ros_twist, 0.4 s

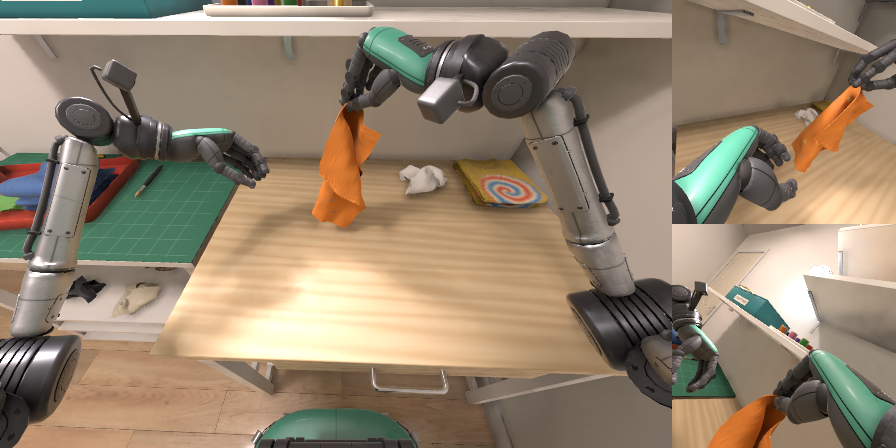R 554 -19 336, 51 49 -70, 50 50 71, 0, tips 14 37 125, 21 47 124, 5 48 124, -12 47 122, -28 49 109. L 524 153 212, -24 -71 -66, -95 32 0, 26, tips 15 -27 124, 21 -68 125, 4 -68 125, -13 -69 122, -28 -71 109. Base. Head 0 36. Camera 169 0 458, 68 0 -73, 0 -100 0

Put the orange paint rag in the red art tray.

right_twist: {linear: {x: 0.000, y: -0.002, z: 0.000}, angular: {x: 0.01, y: 0.00, z: 0.37}}
right_gripper: {position: 0.000}
right_thumb: {thumb_x: 0.000, thumb_y: 0.000, thumb_z: 0.000}
right_index: {index_x: 0.000, index_y: 0.000, index_z: 0.000}
right_middle: {middle_x: 0.000, middle_y: 0.000, middle_z: 0.000}
right_ring: {ring_x: 0.000, ring_y: 0.000, ring_z: 0.000}
right_little: {little_x: 0.000, little_y: 0.000, little_z: 0.000}
left_twist: {linear: {x: -0.011, y: -0.042, z: 0.026}, angular: {x: -0.05, y: 0.01, z: -0.16}}
left_gripper: {position: 0.022}
left_thumb: {thumb_x: 0.000, thumb_y: 0.002, thumb_z: 0.000}
left_index: {index_x: 0.000, index_y: -0.002, index_z: 0.000}
left_middle: {middle_x: 0.000, middle_y: 0.001, middle_z: 0.001}
left_ring: {ring_x: 0.000, ring_y: 0.004, ring_z: 0.000}
left_little: {little_x: 0.000, little_y: 0.000, little_z: 0.000}
cmd_vel: {linear: {x: 0.000, y: 0.000}, angular: {z: 0.000}}
head: {pan: 0.00, tilt: 0.00}
